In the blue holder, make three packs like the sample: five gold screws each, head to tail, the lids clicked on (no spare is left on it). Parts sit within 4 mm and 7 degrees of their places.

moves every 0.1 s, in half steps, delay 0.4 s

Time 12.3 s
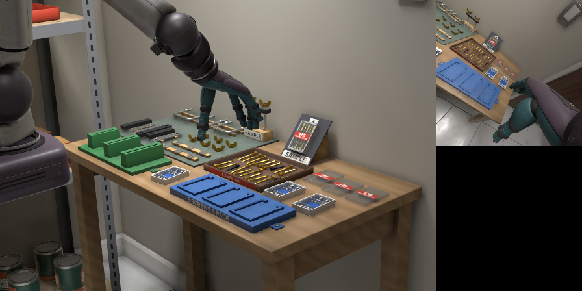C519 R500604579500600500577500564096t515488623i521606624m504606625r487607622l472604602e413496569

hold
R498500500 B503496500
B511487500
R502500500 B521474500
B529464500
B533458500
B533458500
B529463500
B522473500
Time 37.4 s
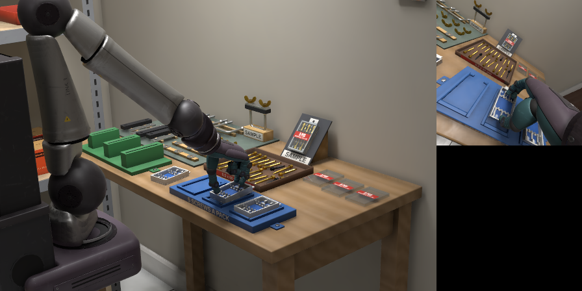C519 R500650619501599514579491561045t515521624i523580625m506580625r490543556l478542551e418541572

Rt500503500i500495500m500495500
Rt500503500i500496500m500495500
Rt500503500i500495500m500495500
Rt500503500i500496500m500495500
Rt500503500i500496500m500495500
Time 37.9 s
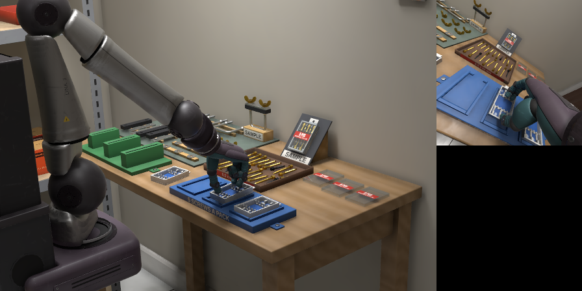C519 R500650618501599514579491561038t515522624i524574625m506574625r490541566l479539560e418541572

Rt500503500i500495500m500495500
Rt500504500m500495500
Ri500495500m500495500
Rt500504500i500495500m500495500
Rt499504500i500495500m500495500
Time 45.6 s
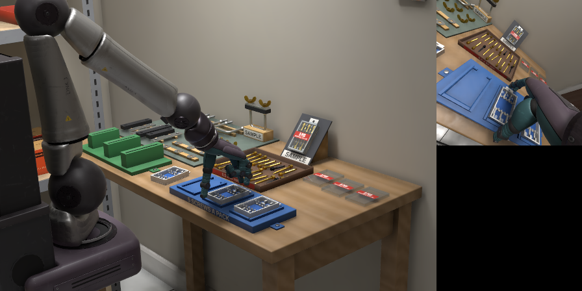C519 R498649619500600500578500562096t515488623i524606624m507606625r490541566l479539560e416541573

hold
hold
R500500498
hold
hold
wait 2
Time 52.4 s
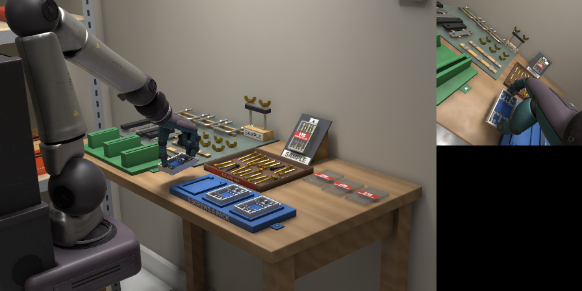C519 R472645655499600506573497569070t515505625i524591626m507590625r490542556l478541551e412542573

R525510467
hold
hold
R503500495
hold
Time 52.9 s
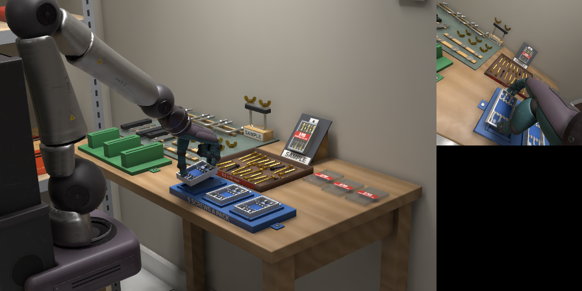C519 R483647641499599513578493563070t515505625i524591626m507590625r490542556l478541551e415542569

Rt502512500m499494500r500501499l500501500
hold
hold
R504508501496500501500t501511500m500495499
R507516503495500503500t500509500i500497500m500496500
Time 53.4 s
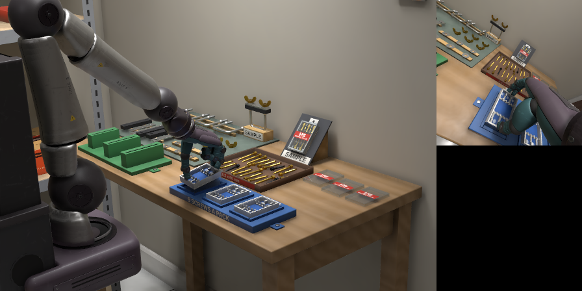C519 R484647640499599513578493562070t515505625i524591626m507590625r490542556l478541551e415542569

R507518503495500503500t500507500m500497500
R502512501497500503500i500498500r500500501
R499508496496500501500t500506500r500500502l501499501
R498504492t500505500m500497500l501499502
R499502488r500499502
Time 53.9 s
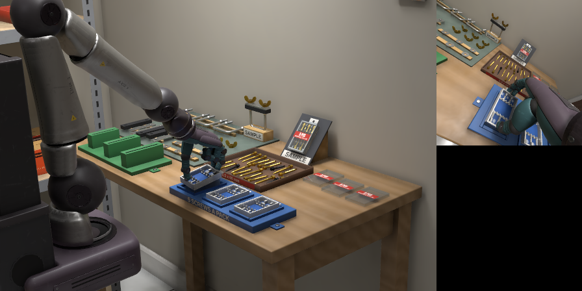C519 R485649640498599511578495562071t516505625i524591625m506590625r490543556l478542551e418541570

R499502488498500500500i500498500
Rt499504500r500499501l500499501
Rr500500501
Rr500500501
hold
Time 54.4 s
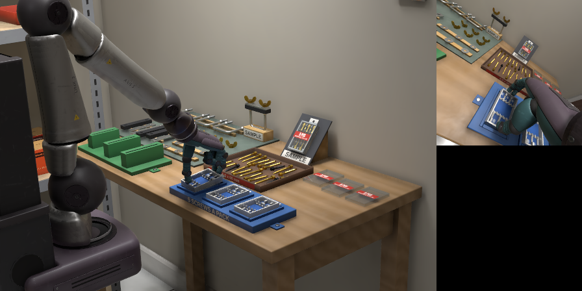C519 R485650639497600509578497562071t516505625i524591625m506591625r490542558l478541553e419541570

Rr500500501l501500501
hold
R498502499496500501500
R496506501488500501500
R497510503482500500500
R499510504477500499500
R501508504481502496500
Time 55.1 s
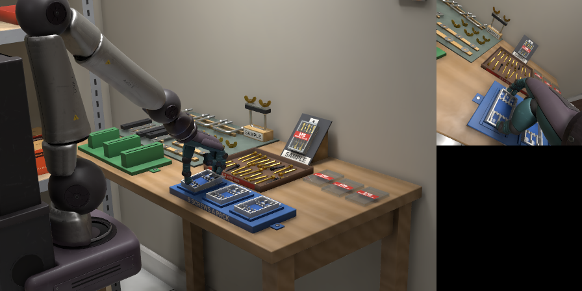C519 R485650639497600509578497562071t516506625i524591625m507591625r490542560l479540554e418541570

R503506505487502497500t501502500
hold
hold
R500502500
hold
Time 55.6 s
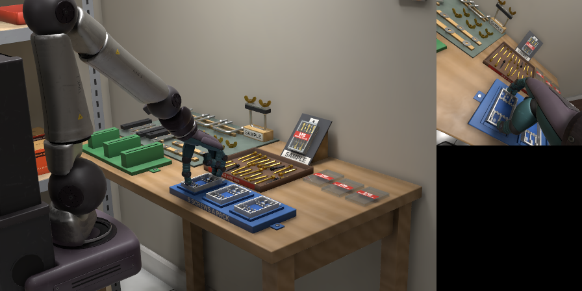C519 R485652640497600496578504562071t515506624i524592625m507592625r490542560l479540555e423541572

hold
hold
Rt501505501m500498500
Rt501500501i500503501m500503500r500499502l500500501
Rt501491500i500510500m500510500r500498503l500499503
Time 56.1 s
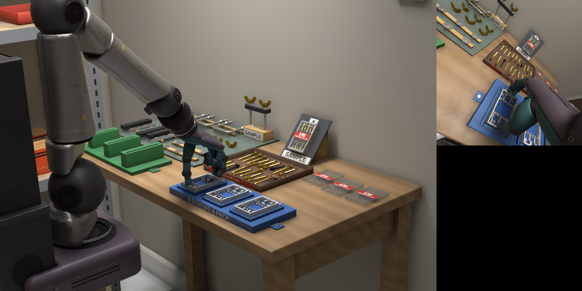C519 R485652640498600494578505562071t515504624i524590625m507590625r490542560l479540555e425541571

Rt501485499i500512500m500515500r500499505l500499504
Rt501484498i500509499m500513500r500500504l500499504
Rt501487497i500506499r500500502l500500502
Rt500496499r500500501
Rt499500500
Rt500502501
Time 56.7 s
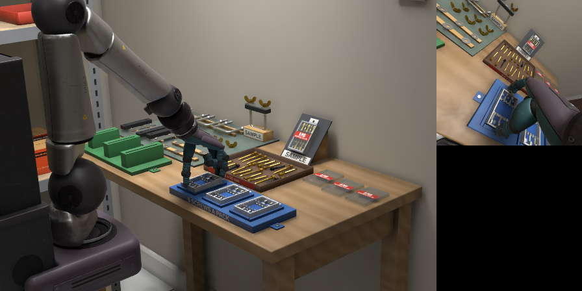C519 R485652640498600494578505562096t515490624i524603625m507604626r490540565l478539559e425541571

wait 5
R500498498
R500492498
R500482498
R500472498
R500464498e448502506
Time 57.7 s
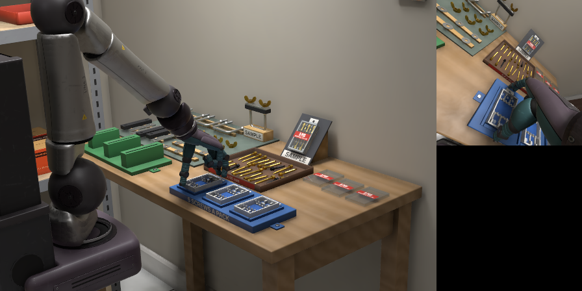C519 R485652640498600495578505562096t515488623i524604625m507606625r490540566l478539559e425541571

R500460498e446504506
R500460500
R498472500
hold
hold
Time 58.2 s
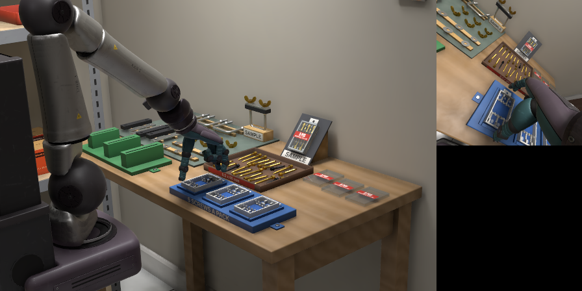C519 R485647640498600495579505562096t515488623i524604625m507606625r490540566l478539559e417541572

R501496498
hold
hold
hold
hold
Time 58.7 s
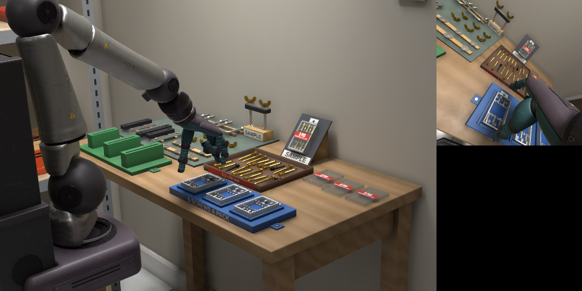C519 R485644640498600495578505562096t515488623i524604625m507606625r490540566l478539559e413542572

Ri498501499m499493500
Ri496501499m498470495
Ri493502499m499446475
Ri494503498m500449459
Rm500471457
Rm500490477
Ri499501500m501497492
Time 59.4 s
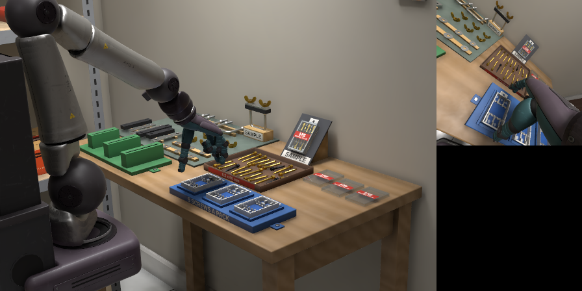C519 R485643640498600495578505562091t515488623i521602625m505585623r490540566l478539559e413542572

Ri499501500m500499496
hold
R502500501t500514502i500488502
R507500504t500516501i500488502
R512500509t500514498i500489500
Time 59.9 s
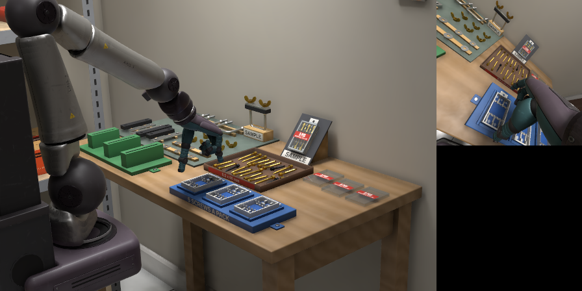C519 R485643640498600495578505562072t515488623i516606624m506543578r490540566l478539559e413542572

R520500516502500500500t500509493
R523500521t500510486i499498497
R531498526t501510485i500493488
R534498531502500500500t501511489i501489482
R539498534504500499500t501512495i501490485
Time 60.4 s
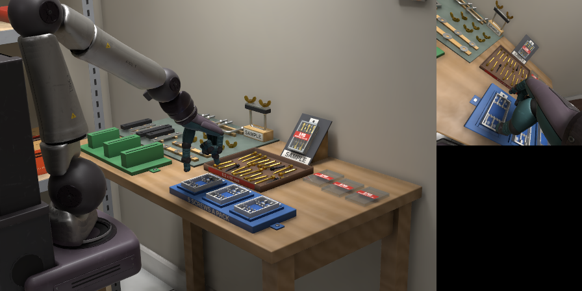C519 R486644641498600495578505562047t515505623i515590627m506543575r490540566l478539559e416541572

R542500538t501510498i501491493
R544500539t501511499i501490498
R542502540t501507500i502488500
R542504540501498498500t500504500i501488500
R542508540i501492500
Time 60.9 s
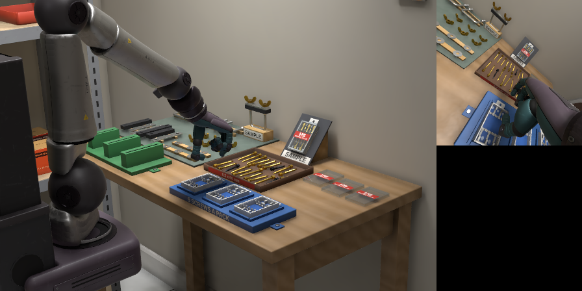C519 R493643647498600496578504562023t517522607i516577608m506543575r490540566l478539559e432541571

R542510538t500504500i501494500
R542514538502500500500t500501500i501497499
R539520536504500499500t501505496i502489495m500501498r500500498l501500499
R536526533t500502500i500499500m500501500r500500501l501500500e557522524
R529532526t500503499i500497499m501500500r499500500e549522524
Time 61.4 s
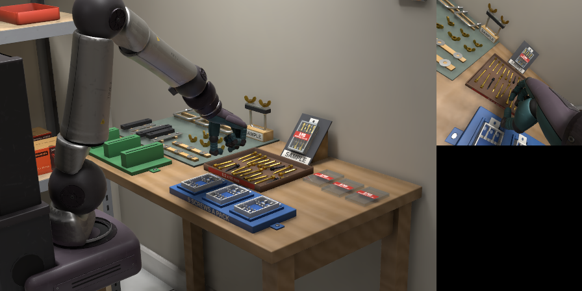C519 R502644656499600497578503563007t517531607i518562608m506543575r490540566l478539559e448544573

R523534519t500500501i499504502m500500501r500500501l500500501e540518524
R515534513503500497500e528514524
R510530508e519510520
R503526503t500500501e512508518
R502520500e507504513
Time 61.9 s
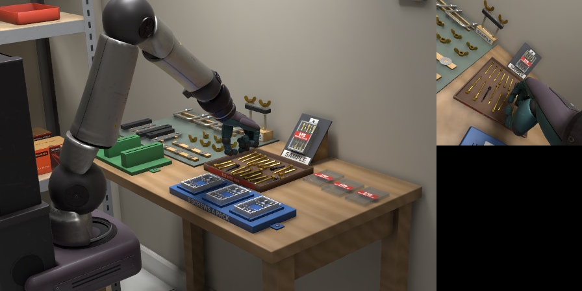C519 R509650663499600499578502563000t518536606i519556607m506544574r490540566l479539559e459548578

Re504502507
hold
hold
hold
hold
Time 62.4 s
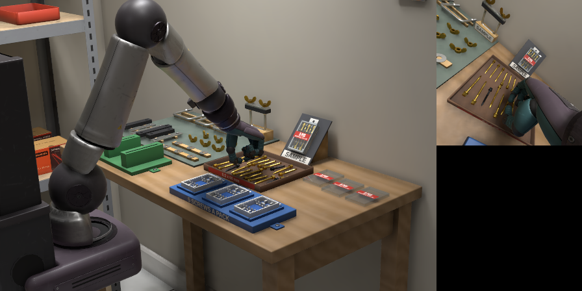C519 R511655664500600500578500563001t518535607i519558608m506544574r490540566l479539560e462550581

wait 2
R498512500
R499524502500498500500
R499530502
R500528500
R500520500
R500516498
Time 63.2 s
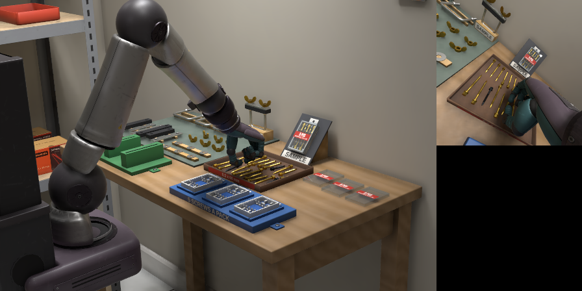C519 R511657664500600500578500563001t518535607i519558608m506544574r490540566l479539560e463550582

R495510503
R492504508
hold
hold
R498494499
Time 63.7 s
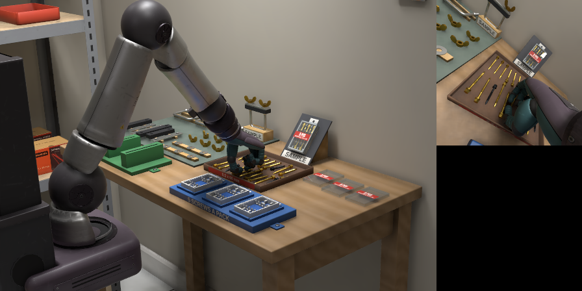C519 R511662665500600500577500564001t518535607i519558608m506544574r490540566l479539560e464551585

R499488496
R501482496
R504478493
R517484478
R530492462
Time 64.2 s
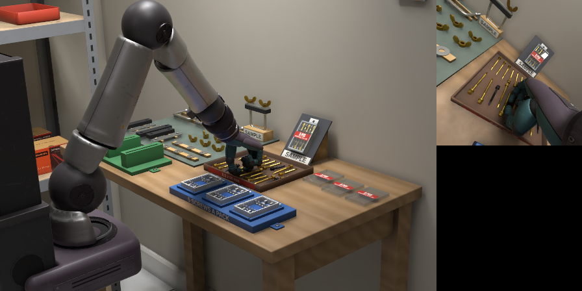C519 R510662666500600500577500564001t518535607i519558608m506544574r490540566l479539560e464551585

R527504465
R517514478
R506518490
R501516496
R504510493
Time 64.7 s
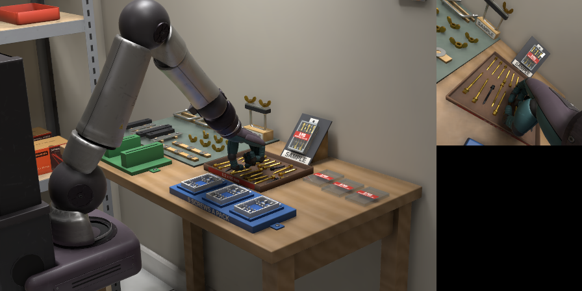C519 R513659663500600500577500564001t518535607i519558608m506544574r490540566l479539560e463551581

R507504488
hold
R505498495
R509498510
R512498524
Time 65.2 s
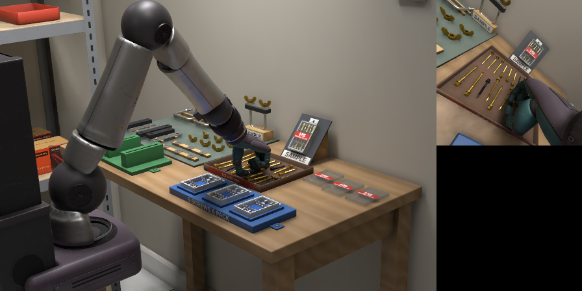C519 R515662660500600500577500564001t518535607i519558608m506544574r490540566l479539560e464551582

R507500529
R498498525
R492498518
R489498515
R492498508
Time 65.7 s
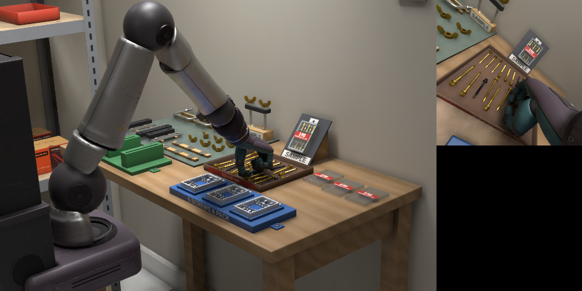C519 R517662662500600500577500564001t518535607i519558608m506544574r490540566l479539560e466552583

hold
R498494500
R500488498
R501480496
R501478496
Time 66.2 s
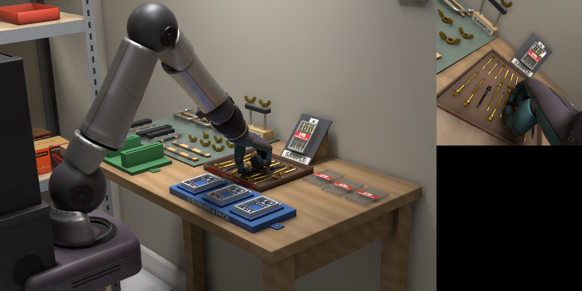C519 R515662666500600500577500564001t518535607i519558608m506544574r490540566l479539560e466553585

R500482498
hold
R500494498
hold
R500498498
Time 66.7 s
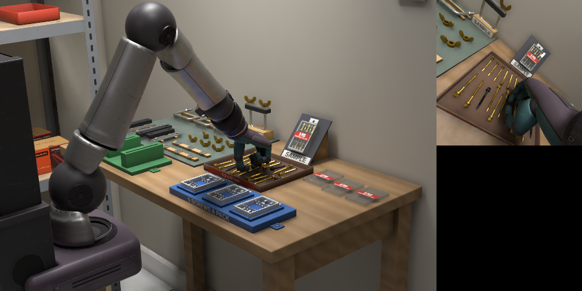C519 R515660665500600500577500564001t518535607i519558608m506544574r490540566l479539560e466552583

hold
R500498498500508500500e500500502
R500496498500524502500
R498494500499548504500
R496492501497572505500
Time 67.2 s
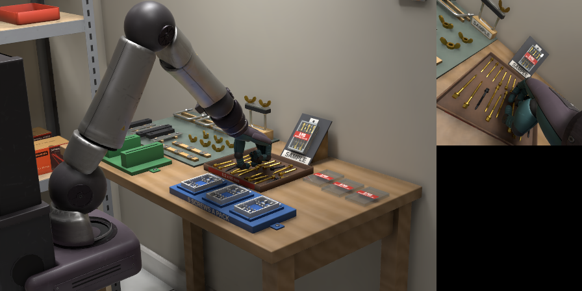C519 R515659665500600500577500564001t518535607i519558608m506544574r490540566l479539560e465552583

R494492501497590507500
R492494502497600507500
R490496502499602506500e504522563
R490496502499604506500
R490496500500604508500
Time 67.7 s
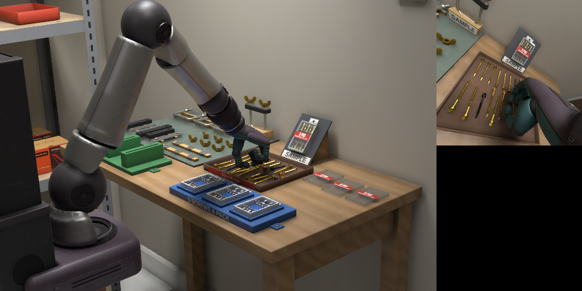C519 R515658666497600499594503534001t518535607i519558608m506544574r490540566l479539560e462552590

R490496500502604508500
R488498501502604508500
R490500500504604507500e522538552
R492500500504594507500
R493500497503578505500
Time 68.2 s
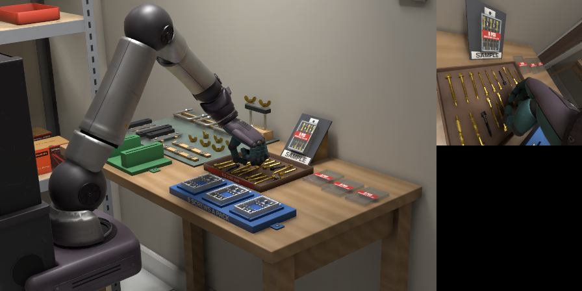C519 R513657666492600504592509462001t518535607i519558608m506544574r490540566l479539560e464556602

R494498499503556503500
hold
hold
hold
hold
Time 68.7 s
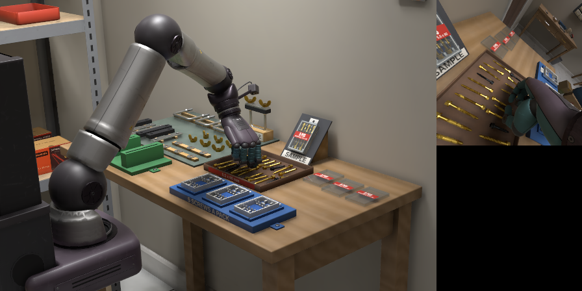C519 R512657667493599511553513416001t518535607i519558608m506544574r490540566l479539560e467563610

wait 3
R501498496500482500500
R503498495500460500500
R504498493500428500500
R506498492502404500500e490466447
R508498492502388500500e491464434
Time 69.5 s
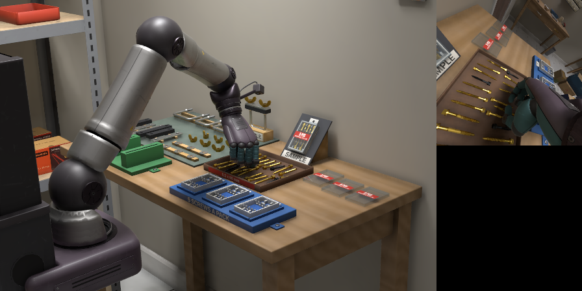C519 R511657667493599512548514413001t518535607i519558608m506544574r490540566l479539560e467563611

R508498492500382500500e494466428
R508498492500380498500e494470428
R506498492500378498500e499474426
R508498490502378500500e509482424
R508498490502378500500e522492419
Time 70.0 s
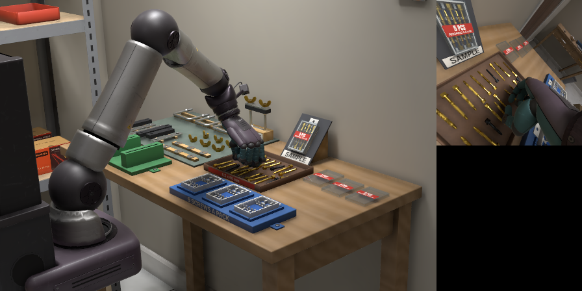C519 R513657666487599507587514453001t518535607i519558608m506544574r490540566l479539560e465557600

R509498488502380500500e543508412
R509498488501380498500e568528402
R509498488502380500500
R509498488502378500500
R512496489502378500500
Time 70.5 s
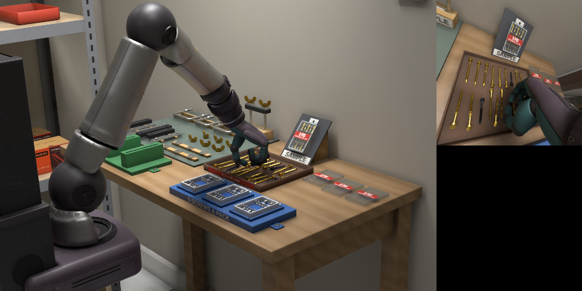C519 R514657664486599495593515535001t518535607i519558608m506544574r490540566l479539560e468554585

R510494490502378500500e624632404
R508494490502378500500e613644429
R506496490502378501500
R506498490502378501500
R504500491502382501500
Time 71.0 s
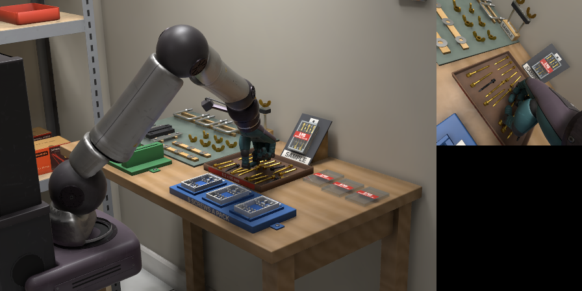C519 R516658662495599486535515592001t518535607i519558608m506544574r490540566l479539560e489569564

R502500491502396500500
R501500494500418500500e531564536
R501500496500448500500
hold
hold
